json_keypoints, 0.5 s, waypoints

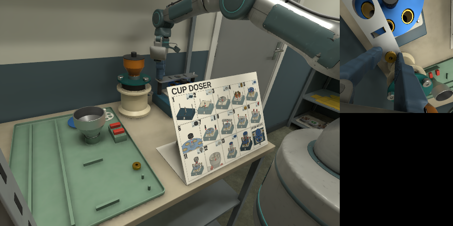R 756 98 163, -9 7 -99, -75 65 11, 35. Base. Camera -3 557 483, 70 -50 -50, -54 -84 8
{"arm": {"points": [766.9, 89.7, 282.0, 777.1, 79.8, 159.7, 735.6, 115.8, 165.8]}, "base": [0.0, 0.0, 0.000]}

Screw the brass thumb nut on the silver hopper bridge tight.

{"arm": {"points": [764.4, 88.3, 281.9, 778.5, 88.7, 159.5, 723.6, 86.9, 165.7]}, "base": [0.0, -0.1, 0.000]}
